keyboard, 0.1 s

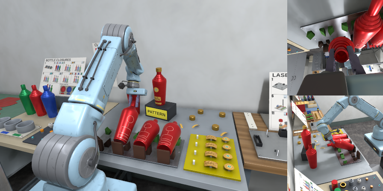R -92 346 836, -16 89 -43, 93 0 -36, 27. Base. Camera 500, -3 34 94, 100 8 0

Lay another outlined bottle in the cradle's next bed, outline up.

> d1 f11 w5 i1 l1 x27
